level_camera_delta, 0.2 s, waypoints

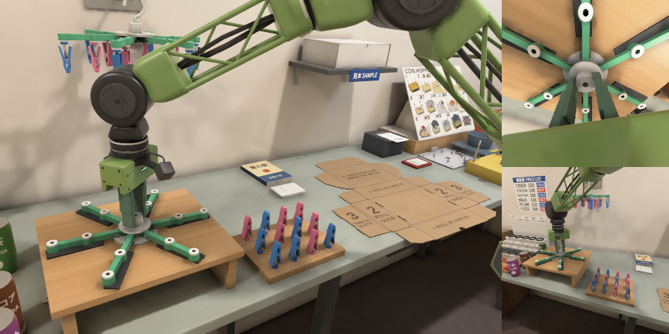R -194 382 593, 0 100 0, -27 0 -96, 27. Base. Camera 497, 3 40 92, 100 -7 0

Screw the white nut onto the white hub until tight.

R500500500500500500473 B500500500
